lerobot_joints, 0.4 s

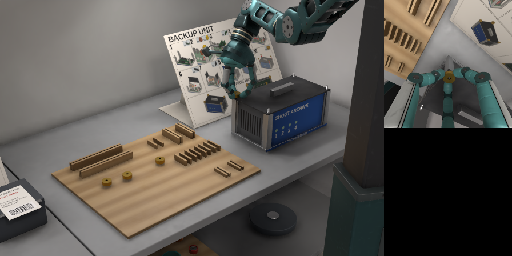R joints -10 40 51 38 -106 71, 538 144 141, 0 0 -100, 56 -83 -1, 21, tips 0 -16 152, 18 10 151, -17 10 152. Torso joints 812. Base. Camera -926 557 816, 87 -17 -46, -19 -98 -1
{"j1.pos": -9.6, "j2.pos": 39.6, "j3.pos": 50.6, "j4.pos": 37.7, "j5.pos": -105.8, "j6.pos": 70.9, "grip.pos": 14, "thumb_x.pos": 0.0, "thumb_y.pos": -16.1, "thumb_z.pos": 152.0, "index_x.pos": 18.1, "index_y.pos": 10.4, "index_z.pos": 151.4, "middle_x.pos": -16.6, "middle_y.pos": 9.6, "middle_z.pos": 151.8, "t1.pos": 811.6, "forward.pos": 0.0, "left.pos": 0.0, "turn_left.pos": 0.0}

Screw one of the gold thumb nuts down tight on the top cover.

{"j1.pos": -9.3, "j2.pos": 40.2, "j3.pos": 49.5, "j4.pos": 37.6, "j5.pos": -105.6, "j6.pos": 70.5, "grip.pos": 3, "thumb_x.pos": 0.0, "thumb_y.pos": -1.9, "thumb_z.pos": 144.3, "index_x.pos": 0.6, "index_y.pos": -0.2, "index_z.pos": 141.7, "middle_x.pos": 1.8, "middle_y.pos": -1.2, "middle_z.pos": 141.0, "t1.pos": 811.7, "forward.pos": 0.0, "left.pos": 0.0, "turn_left.pos": 0.0}
